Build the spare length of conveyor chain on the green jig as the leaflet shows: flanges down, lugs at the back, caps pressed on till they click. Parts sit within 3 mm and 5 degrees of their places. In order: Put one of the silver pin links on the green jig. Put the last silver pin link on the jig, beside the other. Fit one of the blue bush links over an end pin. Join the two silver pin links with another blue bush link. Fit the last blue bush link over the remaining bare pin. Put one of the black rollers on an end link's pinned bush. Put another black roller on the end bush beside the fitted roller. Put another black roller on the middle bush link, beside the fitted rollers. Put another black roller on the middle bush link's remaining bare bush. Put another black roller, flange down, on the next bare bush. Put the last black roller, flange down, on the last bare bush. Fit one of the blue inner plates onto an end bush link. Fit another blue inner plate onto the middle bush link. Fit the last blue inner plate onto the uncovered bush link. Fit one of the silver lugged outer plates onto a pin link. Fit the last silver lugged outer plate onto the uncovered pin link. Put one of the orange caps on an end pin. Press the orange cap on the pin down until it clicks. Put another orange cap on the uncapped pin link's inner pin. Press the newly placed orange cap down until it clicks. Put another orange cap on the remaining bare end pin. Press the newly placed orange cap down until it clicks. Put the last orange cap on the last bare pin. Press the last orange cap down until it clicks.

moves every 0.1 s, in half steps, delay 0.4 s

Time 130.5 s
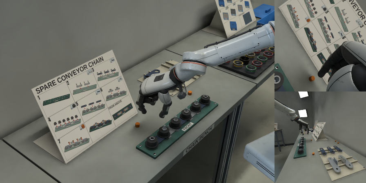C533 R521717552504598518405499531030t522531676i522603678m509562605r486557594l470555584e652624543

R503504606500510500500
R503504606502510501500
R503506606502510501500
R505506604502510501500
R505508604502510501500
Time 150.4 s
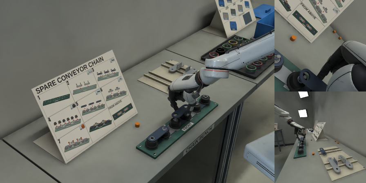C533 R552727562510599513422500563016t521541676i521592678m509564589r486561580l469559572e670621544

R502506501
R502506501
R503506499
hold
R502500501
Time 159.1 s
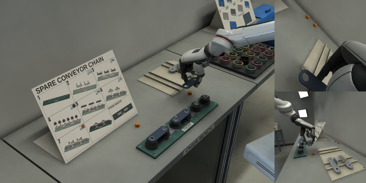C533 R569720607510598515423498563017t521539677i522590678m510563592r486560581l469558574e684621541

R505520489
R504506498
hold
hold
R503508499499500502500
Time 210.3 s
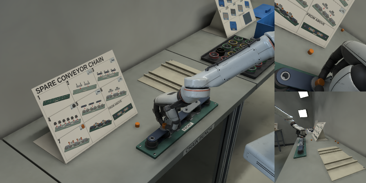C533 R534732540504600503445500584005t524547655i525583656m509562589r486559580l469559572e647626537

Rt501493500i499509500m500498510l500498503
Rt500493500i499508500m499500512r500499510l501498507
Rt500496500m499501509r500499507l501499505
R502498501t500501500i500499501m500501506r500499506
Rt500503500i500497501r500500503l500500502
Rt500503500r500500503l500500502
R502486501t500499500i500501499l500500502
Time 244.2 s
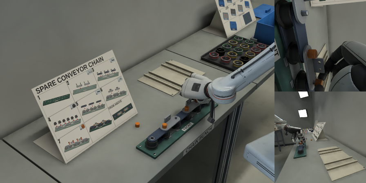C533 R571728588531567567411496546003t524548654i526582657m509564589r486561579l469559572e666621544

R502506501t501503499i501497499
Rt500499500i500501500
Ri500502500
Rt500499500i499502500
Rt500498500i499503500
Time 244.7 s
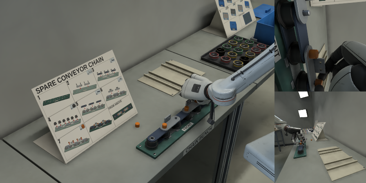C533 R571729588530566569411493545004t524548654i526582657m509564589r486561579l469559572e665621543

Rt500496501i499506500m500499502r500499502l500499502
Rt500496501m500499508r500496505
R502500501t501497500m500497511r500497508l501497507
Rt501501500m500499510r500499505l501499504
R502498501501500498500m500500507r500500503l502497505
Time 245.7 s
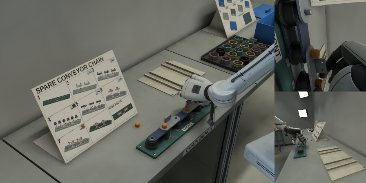C533 R572729588531565569411495545011t525543655i525590657m509562603r486557588l470555580e665621543

Rt500502500i500497500
R502498501t500505500i500494500
R502496501r500500501
Ri501494500
Rt500498500i501494500
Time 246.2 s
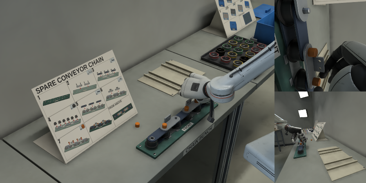C533 R572728588534566567411500545011t524544655i525590657m509561605r486557593l470555584e666621544

Ri501494500
Rt501504498i501496497m500500499r500500499l500501499
Rt501511495i501492494m500500496r500500496l501501497
Rt502516493i503487491m500500495l501501496
Rt502515493i503487492m500500495r500500496l501501496
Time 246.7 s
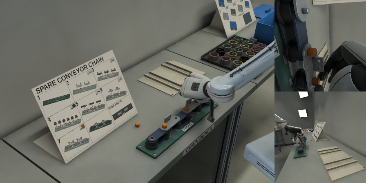C533 R572727588534566567411500545004t524547655i526582658m509561605r486557594l470555584e666621544

Rt502516493i502486493m500500495r500500496l501501496
Rm500500496r500500496l500501497
Rm500500496r500501496l500501497
Rt503516492i503485493m500500496r499501496l500501497
R502502501m500500496r499501496l500501497
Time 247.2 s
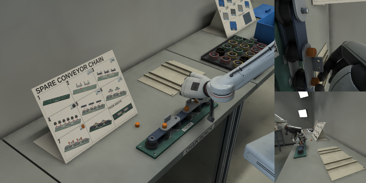C533 R572727588534566567411500545000t524550654i527579655m509562599r486557589l470557580e666621544

R502504501m500501496r499501496l500501497
R504508501
R504514501m500502498r500502498l500501498
R504516501
R503518499
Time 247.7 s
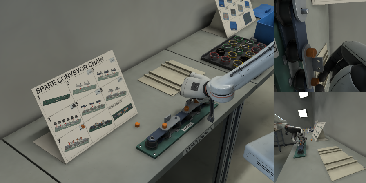C533 R572727588534566567411500545000t524550654i526579656m509562592r486558582l469559574e666621544

R504518501i503485492m500500499r500502499
R504518501
Rt503513494i502489494r500501500
Rt501505498i500496498r500499500
Rt500499500i499500500m500500501
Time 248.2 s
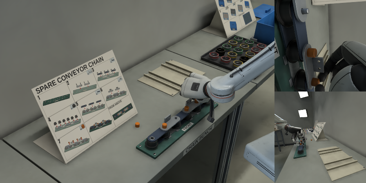C533 R572728588533566567411499545000t523550654i526579656m509564590r486560580l469560572e666621544

Ri499501501r500499500
Rt502498500i499501500
Rt504497501i499501500
Rt505494501i499506500m500499502r500499502l500499502
Rt505495501i499507500m500499508r500496504
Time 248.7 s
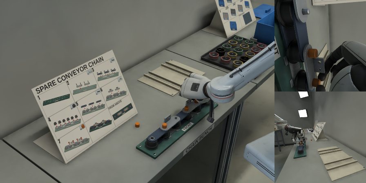C533 R571729588533567567411499545002t519549654i527581656m509564589r486560580l469560572e665621543

Ri498507500m500499508r500498508l501497507
Rt502499501m499500509l501498504
Rt501506501i500498501m499499509r499500509l501498509
R502500501t500507500i500496500
Ri500495500
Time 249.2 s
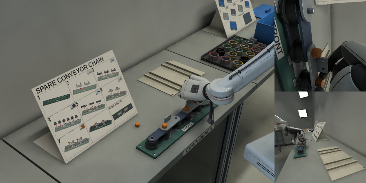C533 R572730588534566567411500545011t524543654i525588656m509562595r486557583l469559574e664621543

Rt501498500i501494500
hold
Ri501494500
Ri500494500
Ri500497499
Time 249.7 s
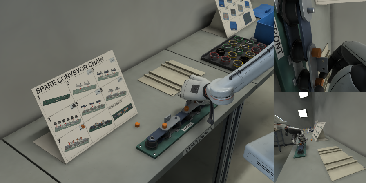C533 R572730588534566567411500545006t523547655i525587657m509561605r485557593l469556584e664621543

Rt501507497i501494496m500501498r500500499l501500499
Rt502514494i503489493m500500496r500500496l501500496
Rt502518492i503484491m500500495
Rm500500495r500500496l501501496
Rt502516494i503484492m500500495r500501496l501501496
Rt502514495i503486493m500500496r500501496
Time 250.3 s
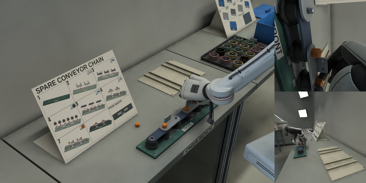C533 R572730588534566567411500545004t524547654i526582656m509562603r486557592l470556583e664621543

Rt502516494i503484492m500500496r500501496l500501497
Rt502516493m500500496r500501496l500501497
Rm500500496r500501496l500501497
R502496501m500501496r500501497l500501497
R502492501
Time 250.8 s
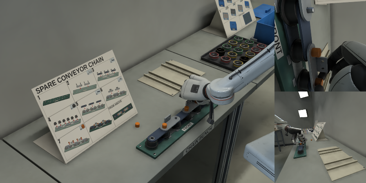C533 R572730588534566567411500545003t524548654i527581656m509562595r486557585l470557577e664621543

Rm500502498r500502498
hold
hold
R501498498t500508497i501492496
R501500498t499500500i500499500m500499500r500499501
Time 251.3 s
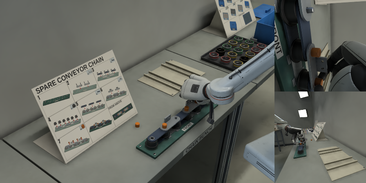C533 R572729588534566567411500545004t525547654i526581657m509564589r486560580l469559573e665621543

Rt500499500i500501500
R502500501t500499500i500501500
Rt500498499i500502499
Rt501498499i500502499
Rt500493501i499509499m500499506r500499503l500500503
Rt500495501i499507500m500499508r499501506l500498504
Rm500500509r500499508l501496505
Rt500501500m500500509r500499504l501498506
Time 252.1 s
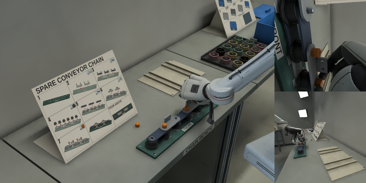C533 R572730588534566567411500545009t525544654i526584657m509563589r486559581l469559573e664621543

Rt500503500m500500507r500500503
Rm500500503r500500503l500501504
Rm500500502l500500503
R503492499t499498500i499502500r500500503
R501472498497496501500t499497500r500499502l501500502
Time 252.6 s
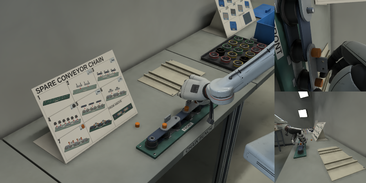C533 R572730588534566567411500545015t525541655i525591657m509562603r486558589l470556581e664621543

R491454496496490502500m500500501r500499502l501500501
R472446488492482504500t500499500i500501500
R452450478488474504500
R435460471488470504500
R426474467487468505500
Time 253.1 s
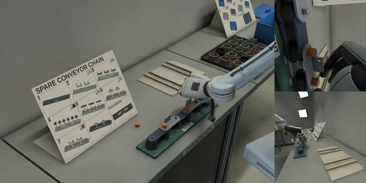C533 R571724588531567567409500542017t524539655i524593657m509562605r486557593l470556584e669621544

R422484465485468504500
R423488468483466503500
R422492469483466503500
R420496468483466503500
R421502466483468503500
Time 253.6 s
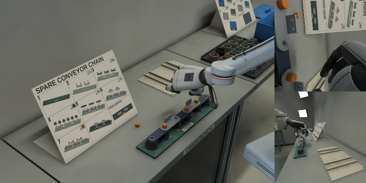C533 R552716579511575565401501516018t524539655i524594657m509562605r486557594l470556584e672621544

R425508469483468503500
R428514471484468502500
R433516474486470500500
R438522478487474501500
R446528480488476499500
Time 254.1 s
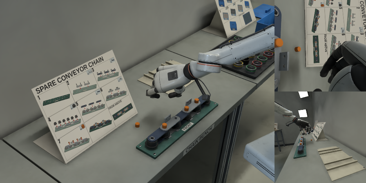C533 R529717569493584554401502485018t524539655i524594657m509562605r486557594l470556584e662622545

R452534482488476499500
R460540485488476499500
R469548489489476498500
R478548493489480498500
R488544497489484498500
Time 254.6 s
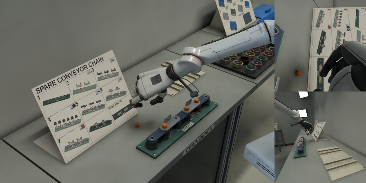C533 R511724562484589542408502461018t524539655i524594657m509562605r486557594l470556584e647625546

R497528501493490500500
hold
R504502498
hold
hold
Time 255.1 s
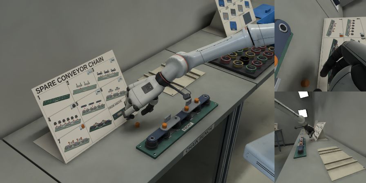C533 R506735561480593532415501447018t524539655i524594657m509562605r486557594l470556584e638629550

hold
R501512498
R499524497
R501534498
R503534499
R503530499
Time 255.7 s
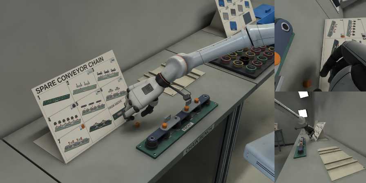C533 R506736560480593532416500446018t524539655i524594657m509562605r486557594l470556584e637629550

R503524499
R503510499
hold
hold
Rt500504500i500497500
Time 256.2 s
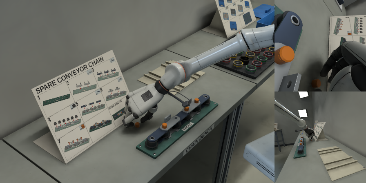C533 R506746560480593532416500447018t524539655i524594657m509562605r486557594l470556584e633631550

Rt500506500i500495500
hold
Ri501495500
Ri501495500
Rt500501500i500495500
